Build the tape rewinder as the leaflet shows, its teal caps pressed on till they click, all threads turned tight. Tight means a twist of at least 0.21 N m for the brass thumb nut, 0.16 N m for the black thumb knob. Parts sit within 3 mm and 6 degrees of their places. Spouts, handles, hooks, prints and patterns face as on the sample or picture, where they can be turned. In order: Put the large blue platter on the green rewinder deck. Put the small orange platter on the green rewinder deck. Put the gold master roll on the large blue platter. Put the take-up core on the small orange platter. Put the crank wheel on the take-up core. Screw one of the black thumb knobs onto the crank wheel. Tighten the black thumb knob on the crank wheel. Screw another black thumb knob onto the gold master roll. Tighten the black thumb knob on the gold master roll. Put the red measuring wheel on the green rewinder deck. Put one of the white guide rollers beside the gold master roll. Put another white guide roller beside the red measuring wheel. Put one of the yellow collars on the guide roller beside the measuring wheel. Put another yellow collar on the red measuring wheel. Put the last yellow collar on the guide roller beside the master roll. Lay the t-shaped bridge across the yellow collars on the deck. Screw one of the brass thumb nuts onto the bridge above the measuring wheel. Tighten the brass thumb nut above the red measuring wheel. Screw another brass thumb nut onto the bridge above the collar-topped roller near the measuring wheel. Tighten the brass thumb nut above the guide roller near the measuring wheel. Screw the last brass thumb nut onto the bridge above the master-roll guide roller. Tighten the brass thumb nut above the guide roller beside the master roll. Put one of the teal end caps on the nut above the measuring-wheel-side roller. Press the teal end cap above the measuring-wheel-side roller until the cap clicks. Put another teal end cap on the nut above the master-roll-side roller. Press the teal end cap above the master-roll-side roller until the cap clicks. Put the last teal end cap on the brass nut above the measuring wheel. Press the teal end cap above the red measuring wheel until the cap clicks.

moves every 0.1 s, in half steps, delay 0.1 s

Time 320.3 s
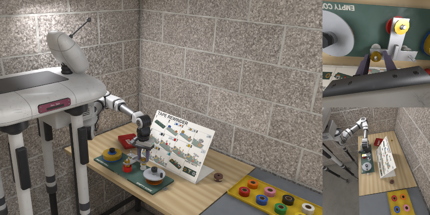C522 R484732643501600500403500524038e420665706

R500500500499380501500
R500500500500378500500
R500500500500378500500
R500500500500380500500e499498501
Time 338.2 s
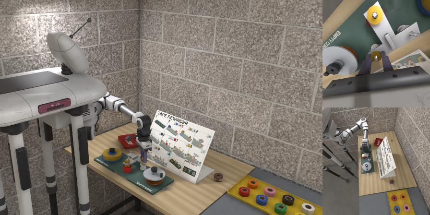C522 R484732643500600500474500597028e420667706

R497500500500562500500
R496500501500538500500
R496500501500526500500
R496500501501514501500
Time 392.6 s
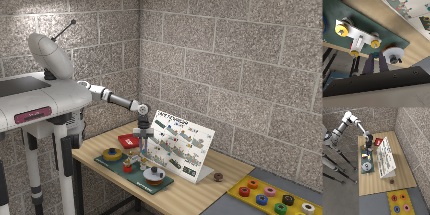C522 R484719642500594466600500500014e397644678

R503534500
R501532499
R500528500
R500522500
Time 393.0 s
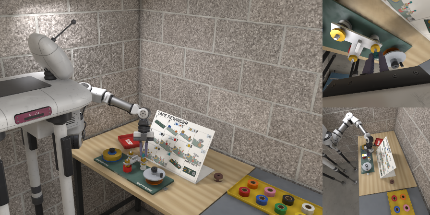C522 R484725642500594466600500500015e398647679

hold
R500504500
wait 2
R500502500500500500511
hold
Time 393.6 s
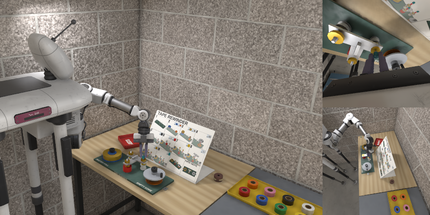C522 R484727642501594466600499500014e398647679

hold
hold
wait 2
R500498500
R500498500503500500500
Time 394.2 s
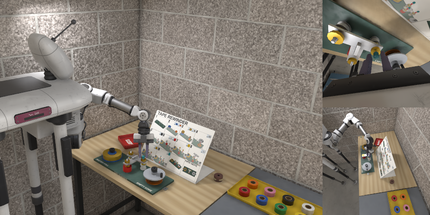C522 R484727642500594466600499500025e399648679

R500496500506500500500
R500496500508500501500
R500494500511500501500e503490497
R500492500513500499500
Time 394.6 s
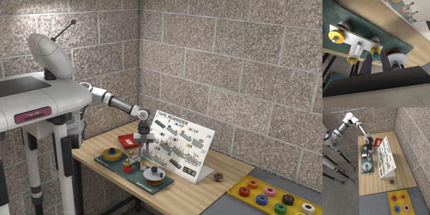C522 R484726642500595469600500500025e399646679

R500490500516500500500e503492497
R500490503518500500500e504490496
R500490500518500500500e506492498
R500490500518500500500e507490496
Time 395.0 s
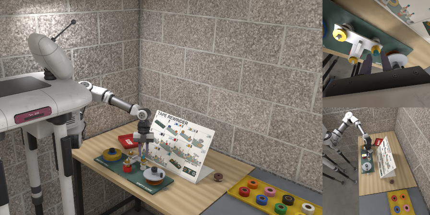C522 R484724643501598481600499500025e400643678

R500490500517500501500e510490496
R501490501517500501500e511494498
R500490500516500500500e511496498
R500492500513500499500e504502502
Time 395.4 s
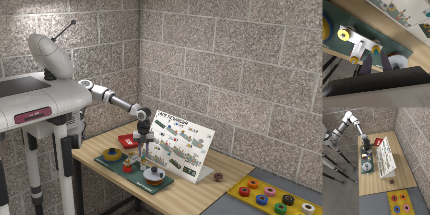C522 R484723643500600491600500500025e402642677

R499494501510500499500e504506502
R499496501507500502500e504512504
Re504512504
hold
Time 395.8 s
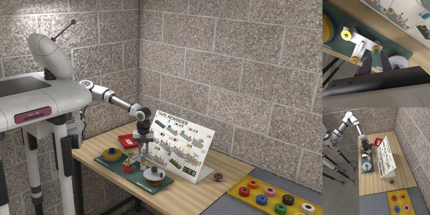C522 R484721643501600499600499500025e402643678

R500500500501500499500
hold
R500500500
hold
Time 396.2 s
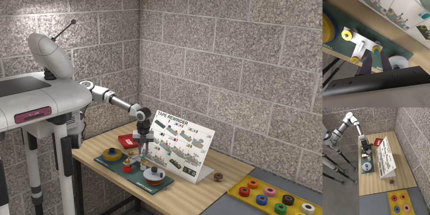C522 R484721643501600500600499500025e403644678

hold
R500504500
R501508501
R501512501
R501510501
hold
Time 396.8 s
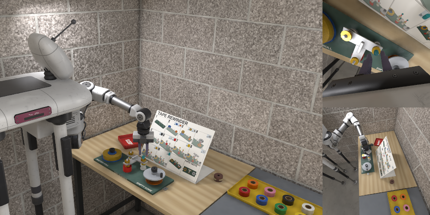C522 R484723643501600500600499500025e403645678

hold
R500500500500500500474
hold
hold
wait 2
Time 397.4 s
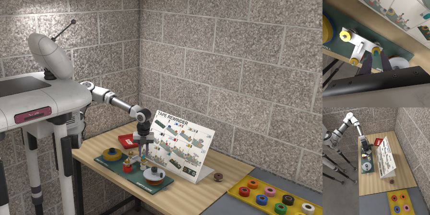C522 R484723643501600500600499500014e403645678

hold
hold
hold
R500502500
R500506500
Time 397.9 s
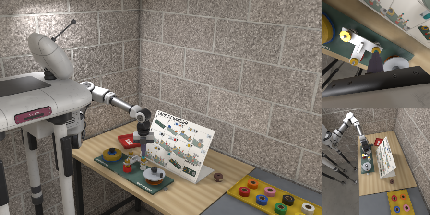C522 R484723643501600500600499500000e403645678

R500512500
R500518500
R500522500
R500530500
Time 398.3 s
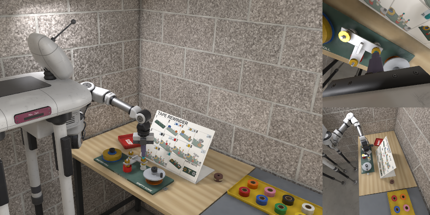C522 R484725643501600500600499500000e403645678

R500536500
hold
hold
R499528501
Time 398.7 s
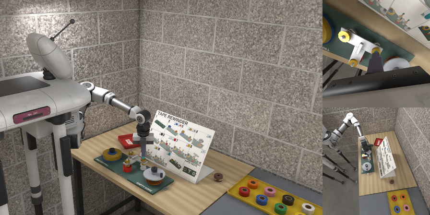C522 R484725643501600501600499500000e404645678

R499518501
R500512500
R500508500
hold
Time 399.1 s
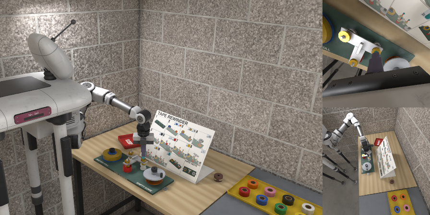C522 R484725643501600500600499500000e403645678

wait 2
R500494500
R499482501499500501538
R493472514500504500500
R484470530500508500500
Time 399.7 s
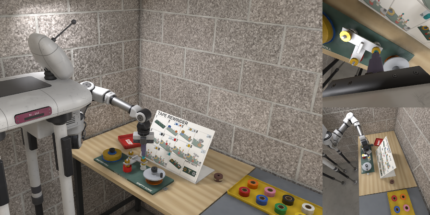C522 R484722644500600500600500499000e402644678

R468478558500514500500
R451490578500518500500
R441500590500524500500
R439506591500526500500e418526495
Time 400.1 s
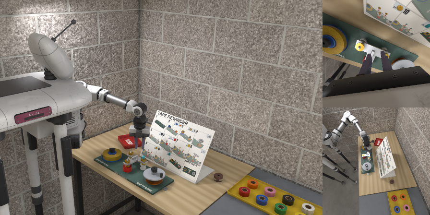C522 R475719658501600500599499487038e388645677

R443512596501528501500e428530494
R449516599501530501500
R458520601500532500500
R468522603500532500500
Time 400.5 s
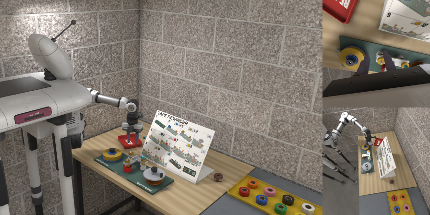C522 R465722677500600499594499467038e376651676

R484526605501532501500
R498528606503532500500
R513528606501532499500
R523528605501532499500
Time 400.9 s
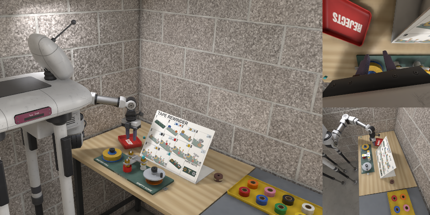C522 R463727698500600499585499447038e376657678

R535528600501532501500
R541530597503532500500
R545530596501532499500
R546532598501530499500
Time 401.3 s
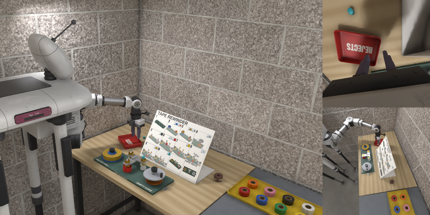C522 R470732716500600499573500432038e386662681

R547534595503528500500
R545534593503526500500
R539532586501522499500
R528530574501518499500
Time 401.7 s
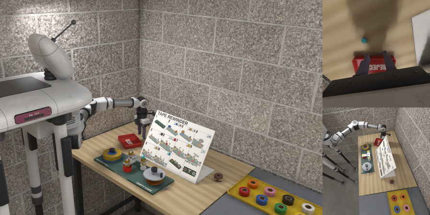C522 R478739735500600499559499419038e403669683

R515522553503512500500
R508514533503508500500
R506506516
R504504507
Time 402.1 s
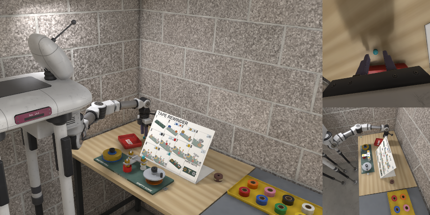C522 R481743745500600500552500415038e418675681

hold
hold
hold
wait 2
R499512499
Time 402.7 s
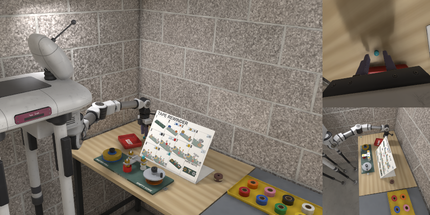C522 R481743745500600500553500415038e418675681

R497524497
R497528497
R499522499500500500462
R500514500
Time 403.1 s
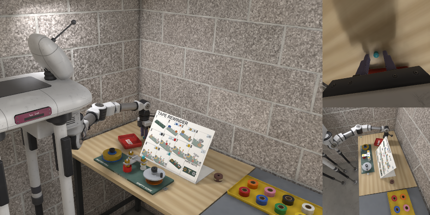C522 R480748745500600500553500415038e417677681

R501508501
R503504500
hold
hold
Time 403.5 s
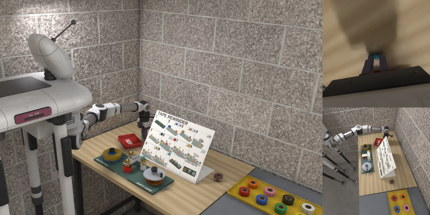C522 R481749745500600500553500415015e418678681

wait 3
R499486499
R498468494
R493440483
R486422467500502500500
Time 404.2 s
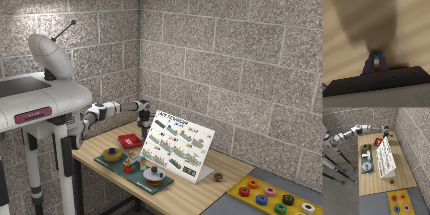C522 R481746744500600500553500415014e417676681

R476418446
R472426432
R467438420497502500500
R464448411
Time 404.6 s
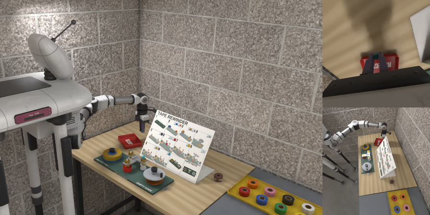C522 R476729733500600501552501414014e399664682

R466458404497502500500
R469464402499502501500
R474472398
R479478395497502500500
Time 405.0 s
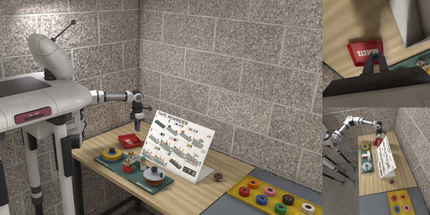C522 R470722717500600501550500414014e387658680

R485484393499502499500
R492486392499502499500
R495492389499502501500e481492493
R500496388499502501500e488492495
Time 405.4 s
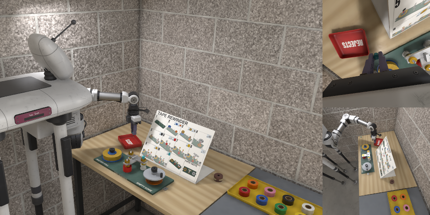C522 R466718693501600501549500413014e377653677

R501500390
R502502394499502499500
R500504404
R499506418497502500500
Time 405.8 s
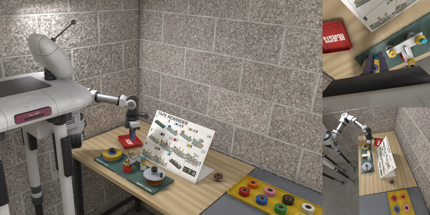C522 R466718671501600501548500412014e376650676

R498506443
R498504464
R498502483500500500500
R499500493
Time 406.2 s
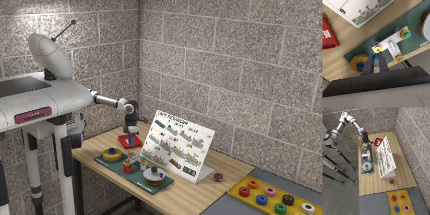C522 R466719661500600500548500412014e377650676

hold
R500500500
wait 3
R499514499
R500526497
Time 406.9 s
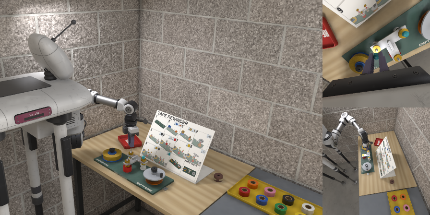C522 R465719660500600500548500412014e377650677

R500536497
R501534499
R500530500
R500520500
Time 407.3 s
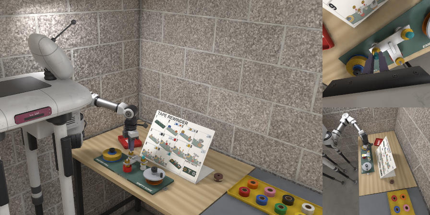C522 R466726660500600500548500412014e378652677

R500512500
hold
hold
R500500500500500500512
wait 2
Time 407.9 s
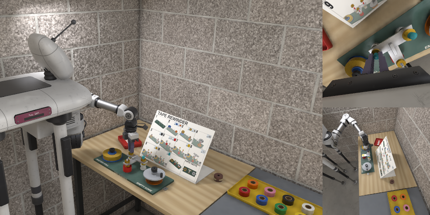C522 R466727660500600500547500412014e378653678

hold
hold
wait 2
R500492500
R500484500
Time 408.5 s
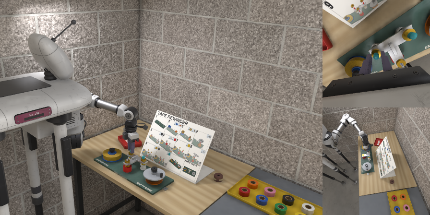C522 R466727660500600500547500412026e378653678

R500478500
R500480500
R500486500
hold
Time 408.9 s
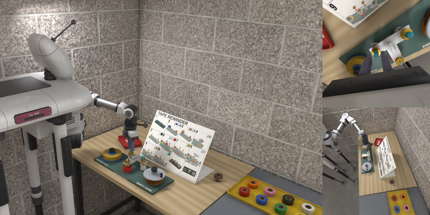C522 R466723660500600500547500412026e378651677

hold
R500502500500500500474
hold
hold
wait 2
